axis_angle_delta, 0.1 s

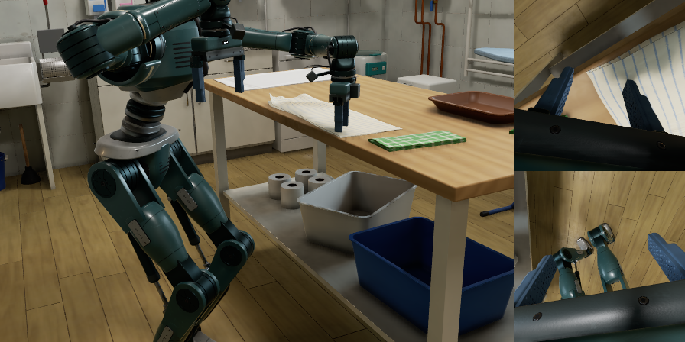R 330 -267 728, 1 0 -100, -34 -94 0, 110. L 513 103 573, -2 -1 -100, 0 100 -1, 60. Camera 860 -1364 944, -36 88 -31, 93 37 -5

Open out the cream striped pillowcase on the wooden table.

right position: 0.0 0.0 0.0
left position: 0.0 0.0 -1.7; rotation: -0.54 -0.59 -0.60 0.3
